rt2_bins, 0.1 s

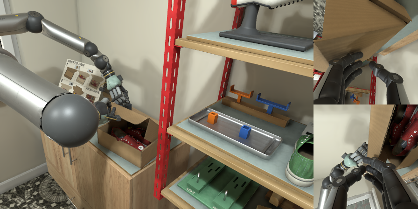R 485 -221 295, 84 48 -26, -23 -12 -97, 0, tips 0 -8 144, 23 2 145, 0 6 147, -23 2 146. L 651 -144 245, 15 -60 -79, 93 37 -10, 14, tips 0 17 145, 23 -15 147, 0 -15 147, -23 -15 146. Base. Camera -59 -926 755, 70 56 -44, 65 -76 6

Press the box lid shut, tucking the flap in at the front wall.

0 137 130 126 128 128 128 255 128 128 128 128 128 128 128 128 128 128 128 128 128 128 128 128 128 128 227 128 128 128 128 128 128 128 128 128 128 128 128 128 128 128
